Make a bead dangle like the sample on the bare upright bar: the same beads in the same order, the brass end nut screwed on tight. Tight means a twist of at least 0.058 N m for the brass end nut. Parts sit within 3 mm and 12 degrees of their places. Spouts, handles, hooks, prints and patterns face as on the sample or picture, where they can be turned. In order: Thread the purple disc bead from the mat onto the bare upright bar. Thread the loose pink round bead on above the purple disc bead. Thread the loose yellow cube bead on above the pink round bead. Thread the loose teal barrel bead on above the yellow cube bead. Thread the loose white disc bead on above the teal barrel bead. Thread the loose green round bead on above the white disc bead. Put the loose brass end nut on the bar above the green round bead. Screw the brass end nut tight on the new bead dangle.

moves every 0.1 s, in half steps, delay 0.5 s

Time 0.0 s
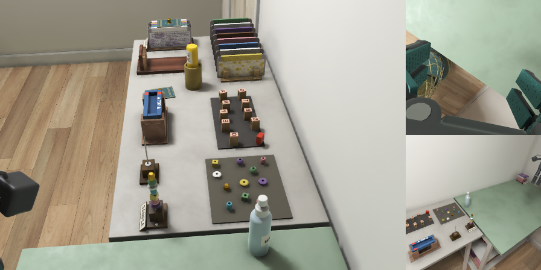C539 R449589293501600500543500410112e350475328

hold
B503500505
B510500518
R501500504 B519501535
R506502509 B527501550
R504502510 B533502559
B536502565
B535502564
B532502558
B527501549
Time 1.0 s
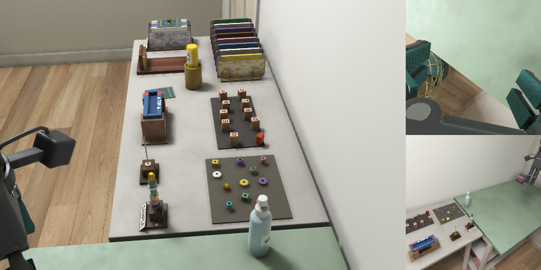C539 R454589304501600501548500412112e353475334

B519501533
R497498494 B509500516
R497498491
R497498491
hold
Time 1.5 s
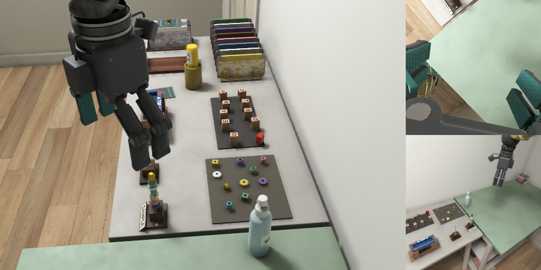C539 R471589362501600500568500427112e364475363

hold
hold
hold
R499498499
hold
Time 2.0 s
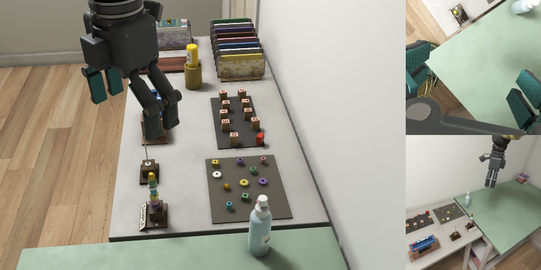C539 R472589371501600500571500429112e366475371

hold
R506506506500500500462
R514514511500500500460
R528528523500500500460
R541540536500500500460
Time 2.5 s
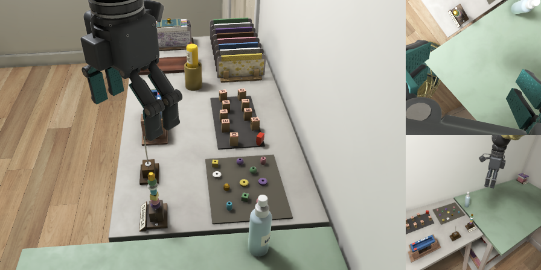C539 R472589372501600500571500429112e366475371

R552550544500500500463
R556556549e568540535
R553552546500500500500e561540533
R543544539e552536525
R531530526e537526514
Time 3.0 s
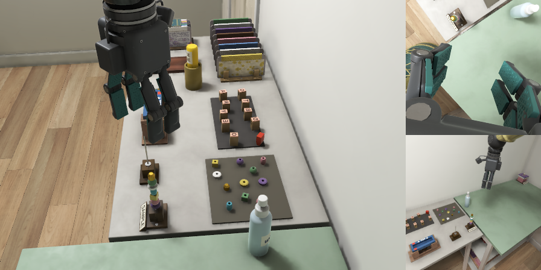C539 R476594375501600500571500429060e370477373

R518518516e523516509
R508506509
hold
hold
hold
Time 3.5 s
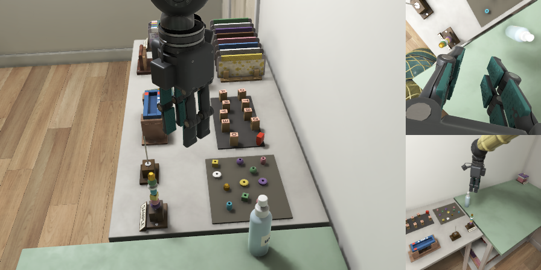C539 R490607387499600499571500430036e387486380

R506510506
R515520513500502500500
R532540524500516500500
R546556533500532500500
R555570542500546500500e550574557
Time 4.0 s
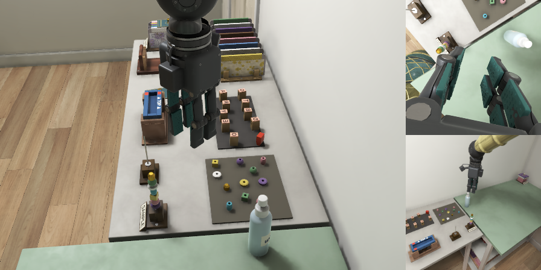C539 R492608388500600500571500430036e389489382

R559574546500556500500e550586563
R559576546500562500500e549590558
R559576543500564497497e549592553
R560576542500562497500e546594547
R558576544499562499500
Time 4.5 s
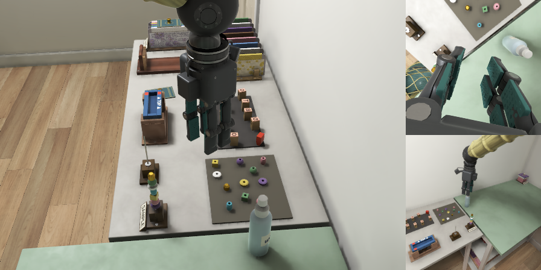C539 R500618394500600500558500419036e397496386

R559578546500564500500
R559578543501562499500
R553574537500558497500
R544566533500552497500e532586519
R529550524500536497500e521564513
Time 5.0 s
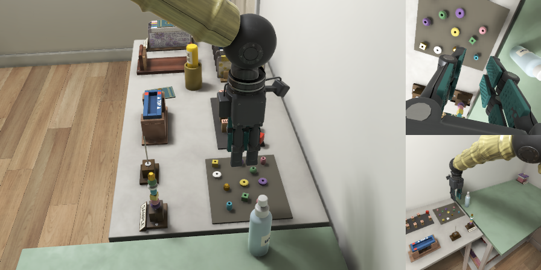C539 R516639406499600500505500400033e410520402

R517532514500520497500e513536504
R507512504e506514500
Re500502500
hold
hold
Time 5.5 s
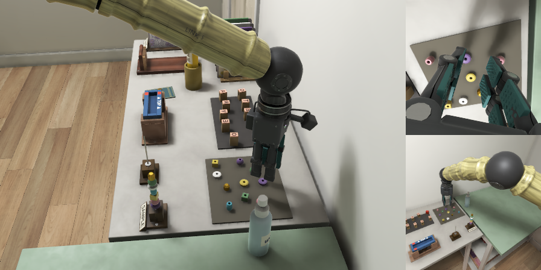C539 R530658416499600499455499411033e422546408

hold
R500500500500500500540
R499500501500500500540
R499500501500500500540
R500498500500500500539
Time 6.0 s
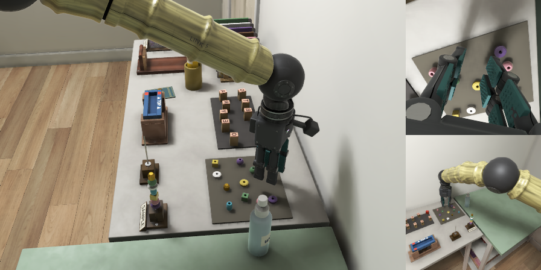C539 R531661418500600500450500414033e424551409

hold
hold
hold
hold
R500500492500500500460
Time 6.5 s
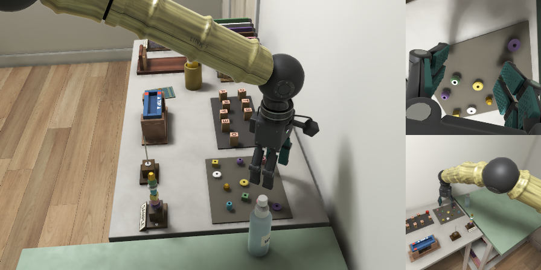C539 R531661418500600500450500414079e424551409

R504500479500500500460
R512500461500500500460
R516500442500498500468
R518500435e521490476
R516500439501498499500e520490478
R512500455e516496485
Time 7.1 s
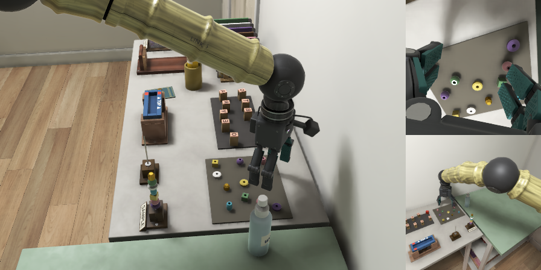C539 R531661417500600500450500414086e424551408

R507498473
R503498489
hold
hold
R500506500
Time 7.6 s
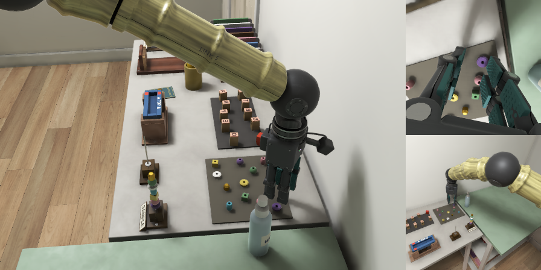C539 R535662404500600500451500413034e429549403

R500512500
R499518499
R499518499
R499522501
R499524501
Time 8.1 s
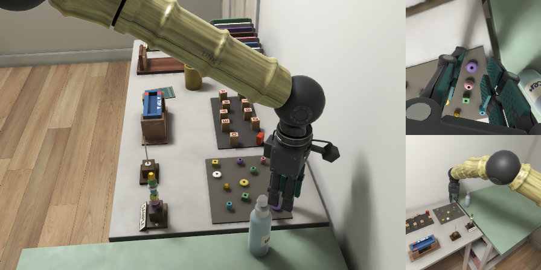C539 R537662399500600500451500413034e430548402

R500520500
R500512500
R499506501
R497502500
hold
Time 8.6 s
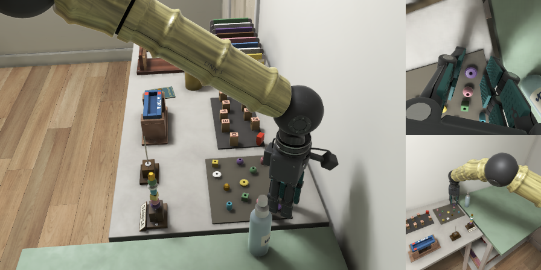C539 R537666399500600500451500413034e432551401

hold
R500500500500500500479
hold
hold
hold
hold
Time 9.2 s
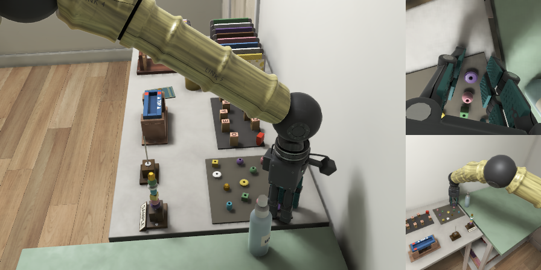C539 R537670399500600500451500413034e432553401

R500500500500500500493
R500500500500500500504
hold
hold
hold
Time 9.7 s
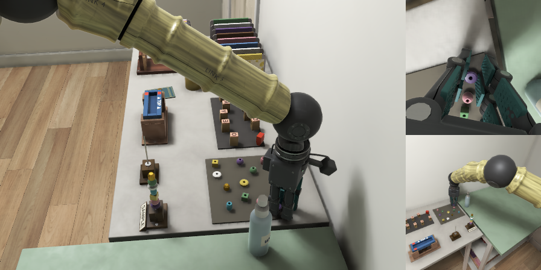C539 R537670399500600500451500413018e433553401

hold
R497488500
R494474503
R486450506
R474432511e466458514
R456424518e449448522
R438430525499500501500e438442525
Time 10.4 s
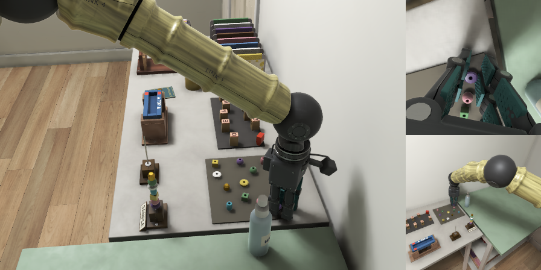C539 R537670399500600500451500413018e433553401

R425438529e429442528
R419448532e423448530
R415458533e421454530
R412464536e426444516
R409470536e439426490
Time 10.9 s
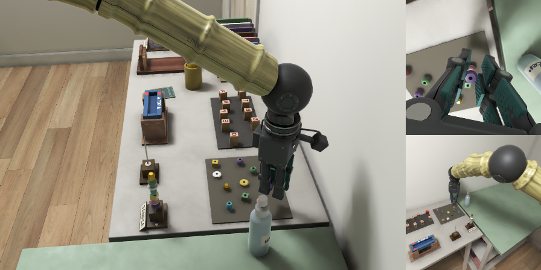C539 R530655402501600501451501413018e425543404

R408472535e451414470
R408476535e458416460
R406480539e464420454
R405484540e466428452
R408486537e472436452
